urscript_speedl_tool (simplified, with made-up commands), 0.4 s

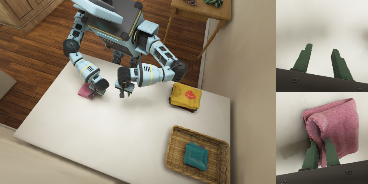R -298 935 484, -50 84 21, -78 -54 31, 14. L -45 793 403, 0 100 -1, -94 0 35, 40. Base. Camera 969, 4 88 46, 100 -5 0

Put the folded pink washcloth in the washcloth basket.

right: speedl(in_tool([-0.001, -0.005, -0.010, 0.08, 0.01, 0.00]), a=5)
right: rq_move(201)
left: speedl(in_tool([0.000, 0.000, 0.000, 0.00, 0.00, 0.00]), a=5)
left: rq_move(163)
set_base([0.000, 0.000, 0.000])
